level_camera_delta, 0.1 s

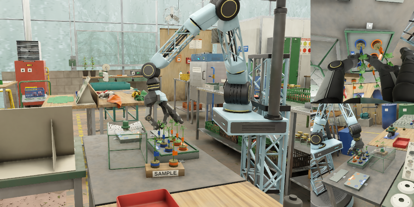R 17 330 1322, 14 98 -16, 95 -9 30, 1, tips 0 -13 176, 30 110 168, 0 12 178, -30 110 168. Base. Camera 451, 0 16 99, 100 1 0

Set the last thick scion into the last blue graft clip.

R500500500500500500502t500499500i500500500m500501500r500500500 B500500500
